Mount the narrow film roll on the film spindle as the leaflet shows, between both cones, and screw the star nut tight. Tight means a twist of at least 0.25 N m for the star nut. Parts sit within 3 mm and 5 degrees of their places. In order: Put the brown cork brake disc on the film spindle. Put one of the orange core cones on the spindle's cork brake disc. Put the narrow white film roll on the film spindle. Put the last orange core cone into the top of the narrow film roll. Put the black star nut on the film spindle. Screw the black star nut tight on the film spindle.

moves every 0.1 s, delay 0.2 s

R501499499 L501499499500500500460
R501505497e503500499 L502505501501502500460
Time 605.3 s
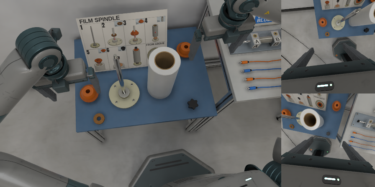C570 R552664348500600500598500519128e628635343 L443665312500600500598500519128e389637260

R502514495e509498497 L504515503503505499466e496506495
R503525491e515497494 L504531506506509498500e491516491
R504535488e519496492 L504545509508513497500e486526487
R504542485e519497492 L502555511510516497500
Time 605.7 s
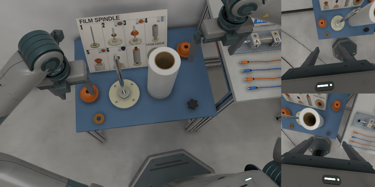C570 R553668346500600500598500519128e630634342 L443670313501600503599498514080e387639258

R504545485e517503495 L499559513511518496500
R504546485 L496559513512518496500
R504546485 L493559513512518496500
R503546485 L492559512512519496500
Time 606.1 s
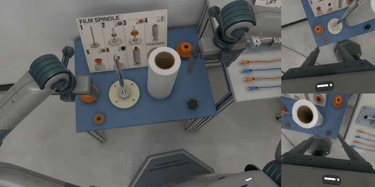C570 R554684341500600500598499519128e636634340 L443691318507599515600494493080e382652252

R503546485 L491559510512519496500
R504545485e506522505 L491559506512519496500
R504545485 L491559502512518496500
R504545485500501500500 L492558498512518496500
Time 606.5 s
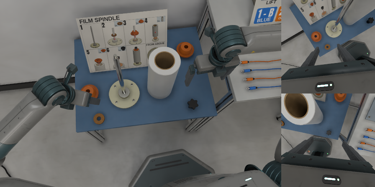C570 R554701336500600500598500519128e638643342 L440713322517595525595492468080e377665240

R504546485 L494559494512518496500
R504541486 L497559491512518496500
R503532489 L500558488512518496500
R502520492 L503555486511518496500
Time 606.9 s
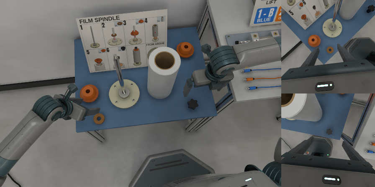C570 R556718331501600500598499518128e639652344 L437735321528590533584493447080e376674225

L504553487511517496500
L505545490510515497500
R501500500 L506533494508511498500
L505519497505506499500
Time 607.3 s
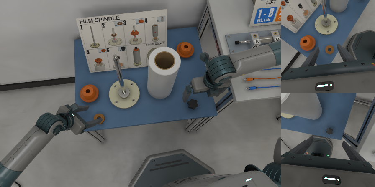C570 R556723330500600500598500518128e639655345 L439754316540583537570498429080e376677217

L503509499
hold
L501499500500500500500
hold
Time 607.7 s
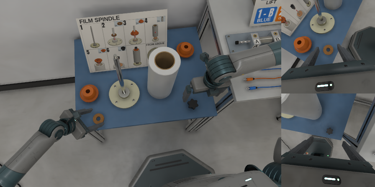C570 R556723330500600500598500518128e639655345 L440760316543581539566500425080e376678217

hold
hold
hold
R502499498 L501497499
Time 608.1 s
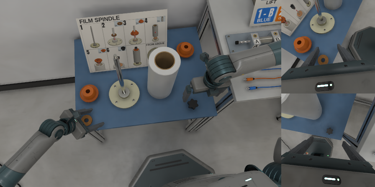C570 R556723330500600500598500518128e639655345 L440759316543581539566500425080e376678217

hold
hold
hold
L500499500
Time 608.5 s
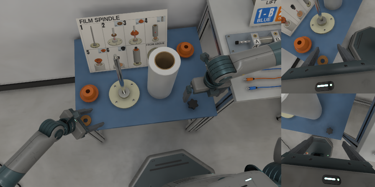C570 R556723329500600500598500518128e639655345 L440759316543581539566500425080e376678217

L493498500
L484498500500501500500
L475497498
L470498496500501501500
L468499494
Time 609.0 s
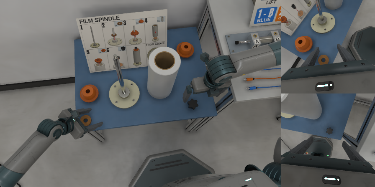C570 R556723329500600500598500518128e639655345 L436759316544581538566500425080e376677215

L470502494499501501500
L480509496
L491517500
L500523502
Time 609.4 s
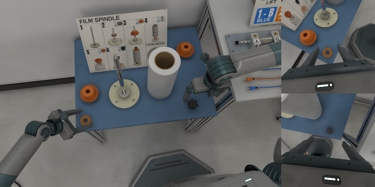C570 R556723329500600500598500518128e639655345 L426759314544582538565500424080e376676211

L505524504
L506521503
L504516503
L503509501
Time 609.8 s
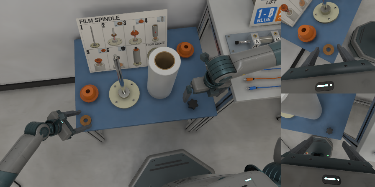C570 R556723329500600500598500518128e639655345 L424766315544582537565499424080e376678214

L502503500
hold
hold
L501498500500500500470
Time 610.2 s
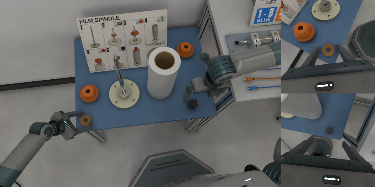C570 R556723329500600500598500518128e639655345 L425771316544582537565500424080e376679216

hold
hold
L500499499
hold
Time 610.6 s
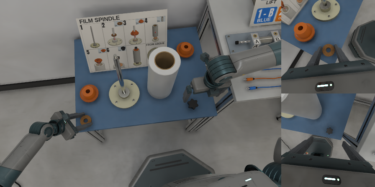C570 R556723329500600500598500518128e639655345 L425771316544582537565499424055e376679217

hold
hold
L501491500
L502480500
L503465502
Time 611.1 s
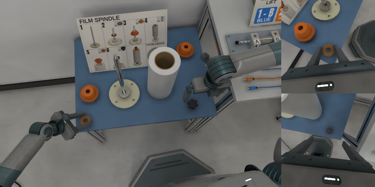C570 R556723329500600500598500518128e639655345 L425770316544582537565499424055e376679216

L505453503
L507444506
L510439508
L513437512
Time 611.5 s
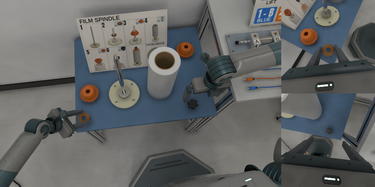C570 R556723329500600500598500518128e639655345 L426755317543582537565500424055e376676213

L516437514
L518438516
L520439517
L522440518
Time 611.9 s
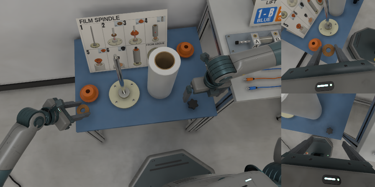C570 R556723329500600500598500518128e639655345 L430736321543582537565500424055e376675215

Re500500500 L523441519e500491535
L525442518e501489537
L525441518e503485539
L526441516
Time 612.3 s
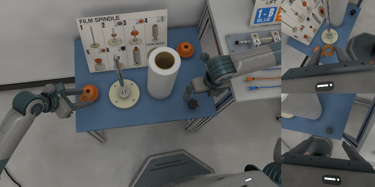C570 R556723329500600500598500518128e639655345 L439712329543582537565499424055e376672228

L525440514
L525440512
L525439510
L525439510
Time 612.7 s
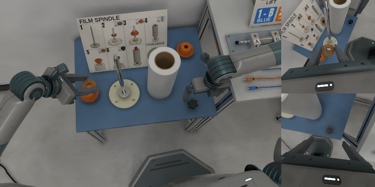C570 R556723329500600500598500518128e639655345 L446694334544582537565499424055e377667238

L526440509e513471536
L526444511
L527450513
L528462517
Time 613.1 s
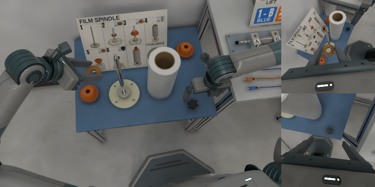C570 R556723329500600500598500518128e639655345 L455672338544582537565499424055e380659252

L528475519
L528488522501500500500
L528499523
L524505520e512496521
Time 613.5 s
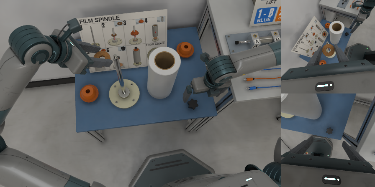C570 R556723329500600500598500518128e639655345 L466659345544582536565499424055e388648267

L518508515
L510506508
hold
hold
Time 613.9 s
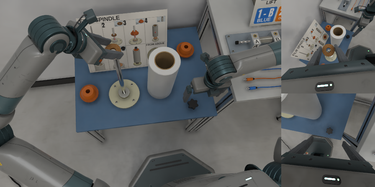C570 R556723329500600500598500518128e639655345 L472662351543582537565500424055e391647273

L501499499
hold
L501500499
L501507499
L500514499
L500520499
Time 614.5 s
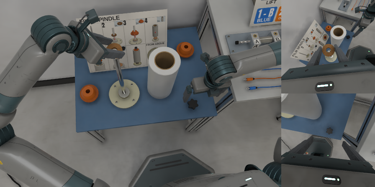C570 R556723329500600500598500518128e639655345 L473662352544582537565500424055e392647274

L500521499
L501521499
L501521499
L501522499
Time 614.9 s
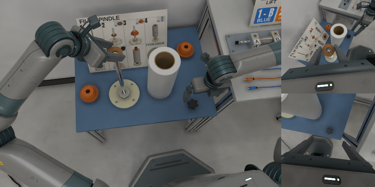C570 R556723329500600500598500518128e639655345 L473669352544582537565500424055e390652272

L501526499
L501536499
L501546499e494520494
L500554499
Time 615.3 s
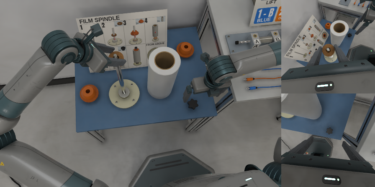C570 R556723329500600500598500518128e639655345 L473678352543582537565500424055e388657271

L500557499500500500500
L500559499
L500560499
L501559499e496526495
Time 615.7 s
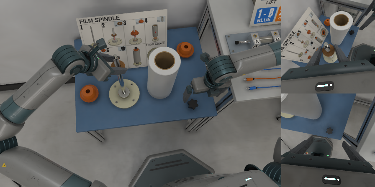C570 R556723329500600500598500518128e639655344 L473698352544582537565500424055e386666268

L501559499e498523496
L501559498500500500500
L500559498
L500559499
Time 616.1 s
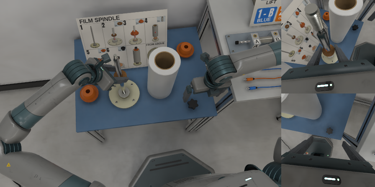C570 R556723329500600500598500518128e639655344 L473720352544582537565499424055e385675266

L501559499
L501559499
L501557499
L500550499e504520501
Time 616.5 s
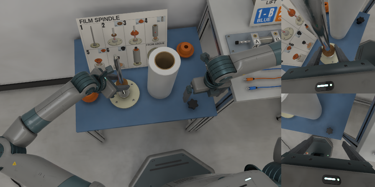C570 R556723329500600500598500518128e639655344 L473742352544582537565499424054e385685266

L501540499
L500528499
L501519499
L501510499
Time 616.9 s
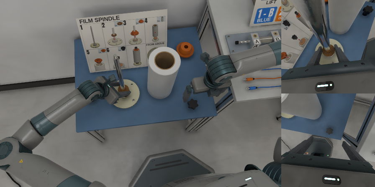C570 R556723330500600500598500518128e639655345 L473759352544582536565499424054e386692266

hold
hold
hold
L501499499500500500526
